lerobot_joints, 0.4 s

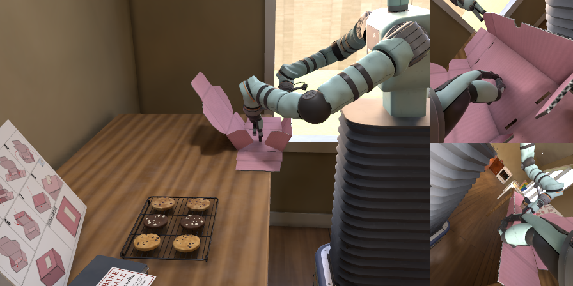R joints 19 65 -35 110 120 -59 -51, 356 -217 816, 1 21 -98, 9 97 21, 0, tips 28 66 79, 24 92 102, 4 33 53. L joints 58 33 -56 86 98 -87 -10, 471 68 825, 0 27 -96, 0 96 27, 0, tips 28 -65 80, 24 -91 102, 4 -33 54. Torso joints 256. Base. Camera 423 1488 1378, 13 -92 -37, -99 -12 -3
{"right_j1.pos": 18.5, "right_j2.pos": 65.5, "right_j3.pos": -35.2, "right_j4.pos": 109.7, "right_j5.pos": 120.5, "right_j6.pos": -58.9, "right_j7.pos": -51.3, "right_grip.pos": 0, "right_thumb_x.pos": 27.7, "right_thumb_y.pos": 65.8, "right_thumb_z.pos": 79.3, "right_index_x.pos": 24.5, "right_index_y.pos": 92.1, "right_index_z.pos": 101.5, "right_middle_x.pos": 4.4, "right_middle_y.pos": 33.3, "right_middle_z.pos": 53.3, "left_j1.pos": 58.1, "left_j2.pos": 33.5, "left_j3.pos": -56.2, "left_j4.pos": 86.0, "left_j5.pos": 98.1, "left_j6.pos": -86.9, "left_j7.pos": -9.7, "left_grip.pos": 0, "left_thumb_x.pos": 27.8, "left_thumb_y.pos": -64.9, "left_thumb_z.pos": 79.9, "left_index_x.pos": 23.8, "left_index_y.pos": -91.0, "left_index_z.pos": 102.1, "left_middle_x.pos": 4.4, "left_middle_y.pos": -33.4, "left_middle_z.pos": 53.6, "t1.pos": 255.6, "forward.pos": 0.0, "left.pos": 0.0, "turn_left.pos": 0.0}

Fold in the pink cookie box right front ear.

{"right_j1.pos": 27.6, "right_j2.pos": 60.2, "right_j3.pos": -37.5, "right_j4.pos": 100.4, "right_j5.pos": 122.6, "right_j6.pos": -63.9, "right_j7.pos": -50.1, "right_grip.pos": 1, "right_thumb_x.pos": 27.8, "right_thumb_y.pos": 66.1, "right_thumb_z.pos": 79.6, "right_index_x.pos": 23.6, "right_index_y.pos": 91.1, "right_index_z.pos": 102.5, "right_middle_x.pos": 4.4, "right_middle_y.pos": 33.3, "right_middle_z.pos": 53.2, "left_j1.pos": 58.4, "left_j2.pos": 32.6, "left_j3.pos": -57.4, "left_j4.pos": 85.0, "left_j5.pos": 96.7, "left_j6.pos": -87.4, "left_j7.pos": -8.8, "left_grip.pos": 0, "left_thumb_x.pos": 27.3, "left_thumb_y.pos": -65.4, "left_thumb_z.pos": 79.4, "left_index_x.pos": 22.5, "left_index_y.pos": -96.8, "left_index_z.pos": 100.1, "left_middle_x.pos": 4.4, "left_middle_y.pos": -33.8, "left_middle_z.pos": 53.5, "t1.pos": 255.0, "forward.pos": 0.0, "left.pos": 0.0, "turn_left.pos": 0.0}
